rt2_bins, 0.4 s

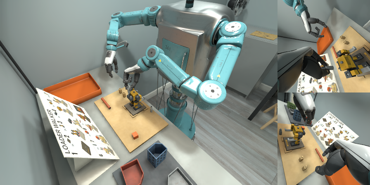R 439 -202 971, -3 15 -99, 87 49 5, 26, tips 15 18 124, 15 76 126, 7 44 74. L 462 2 996, 47 18 -86, -36 93 0, 1, tips 15 -35 124, 17 -58 125, 6 -45 63. Base. Camera 736 489 1465, -42 -61 -67, -80 60 -4

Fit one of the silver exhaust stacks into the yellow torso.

0 128 128 128 128 128 128 185 128 128 128 128 128 128 128 128 128 124 117 115 128 128 124 255 128 128 128 128 128 128 128 128 128 128 128 128
